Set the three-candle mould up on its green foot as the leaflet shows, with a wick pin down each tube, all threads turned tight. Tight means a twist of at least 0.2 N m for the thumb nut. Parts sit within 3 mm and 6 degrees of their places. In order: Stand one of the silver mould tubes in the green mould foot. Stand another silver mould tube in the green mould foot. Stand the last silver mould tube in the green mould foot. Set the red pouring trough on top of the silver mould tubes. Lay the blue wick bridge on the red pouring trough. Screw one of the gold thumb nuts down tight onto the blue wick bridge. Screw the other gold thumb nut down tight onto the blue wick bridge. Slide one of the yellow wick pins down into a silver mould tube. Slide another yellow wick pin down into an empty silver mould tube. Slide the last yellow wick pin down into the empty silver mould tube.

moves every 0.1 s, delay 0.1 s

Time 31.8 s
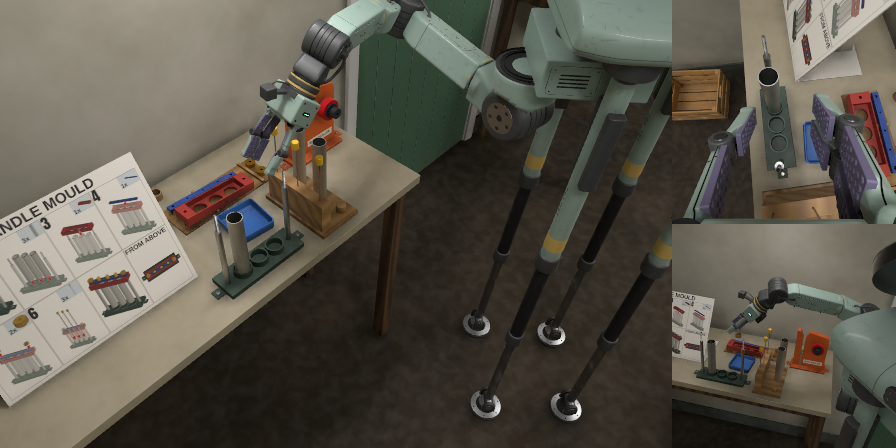C546 R466682468451577460437500577052e538659569

R533497541501497500500e540520529
R533496539501496500500e541517525
R534495538500496499500e542518522
R533496540500497499500
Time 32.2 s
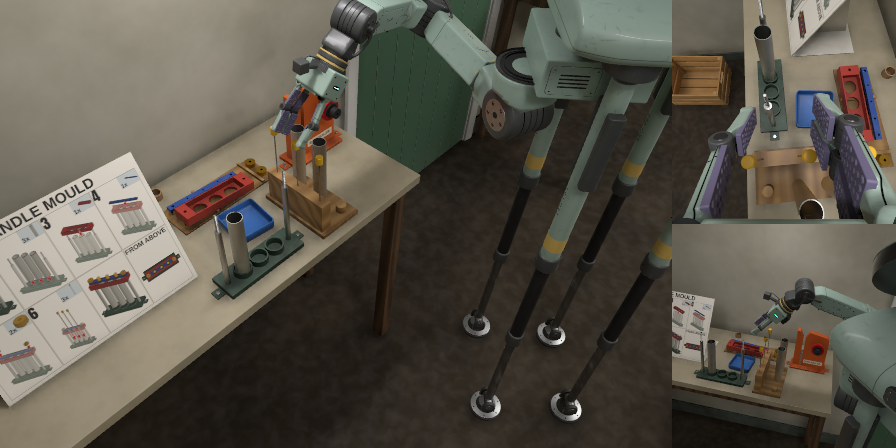C546 R480680486452577458433499574052e556666582

R532499544500497499500
R530503544500497499500
R527507543500497499500
R523514539501497499500
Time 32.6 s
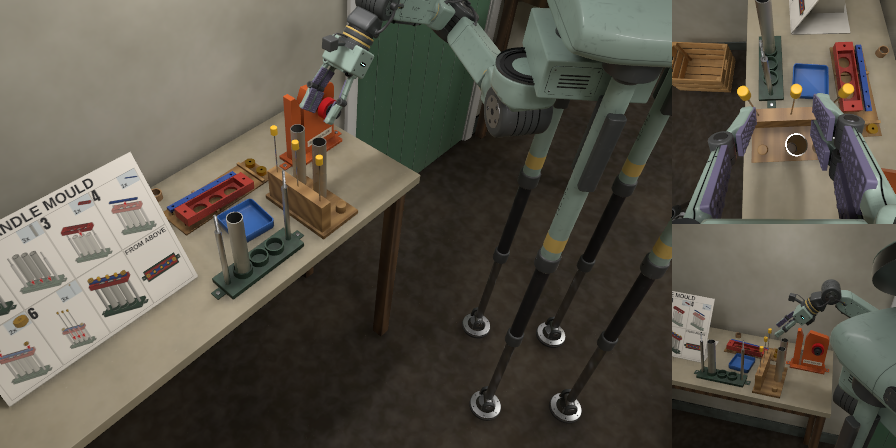C546 R494679503454577456430500572052e575676589

R516521530501497499500
R505529515
R494532500
R490528493
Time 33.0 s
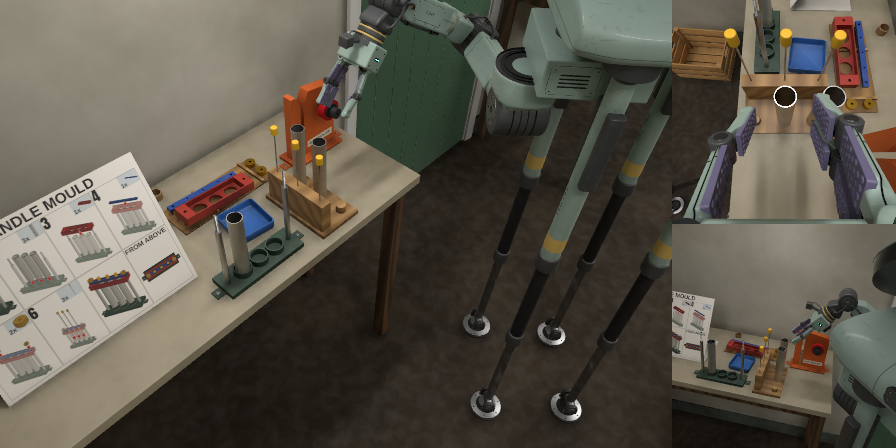C546 R500687516456577454428500569052e588688591

R492518493
R496508495500500500500
R499503498
hold
